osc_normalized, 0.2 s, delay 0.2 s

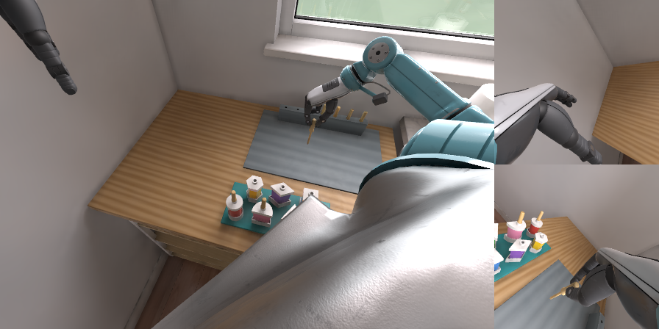R 322 -504 220, 1 0 -100, 74 68 0, 1, tips 16 35 124, 16 56 125, 6 44 64. L 472 -27 499, 0 0 -100, -100 0 0, 96, tips 15 12 123, 21 -106 124, 4 -106 125. Base. Head -40 54. Camera 81 -47 661, 45 -38 -81, -64 -77 0

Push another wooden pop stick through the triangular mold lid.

[-0.136, 0.206, 0.010, 0.016, 0.005, 0.352, 1.00, 0.000, 0.000, 0.000, 0.000, 0.000, 0.000, 0.000, 0.000, 0.000, 0.000, 0.000, 0.000, 0.000, 0.000, 0.000, -1.00, 0.000, 0.000, 0.000, 0.000, 0.000, 0.000, 0.000, 0.000, 0.000, 0.000, 0.000, 0.000, 0.000, 0.000]
